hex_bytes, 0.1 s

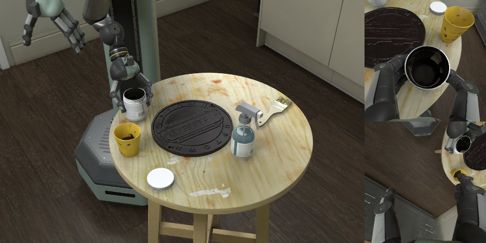R -351 591 1030, 0 100 0, 98 0 -18, 126, tips 0 -75 145, 23 74 147, 0 74 147, -23 74 147. L -161 844 1087, 32 69 -65, -90 0 -44, 62, tips 0 42 145, 23 -31 147, 0 -37 146, -23 -36 147. Camera 1655, -1 65 76, 100 2 0

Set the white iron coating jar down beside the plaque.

8037FB7FE8008008000008008008008008008008008008008008008007FA801800800800800A05800800800800800800800800800800800800
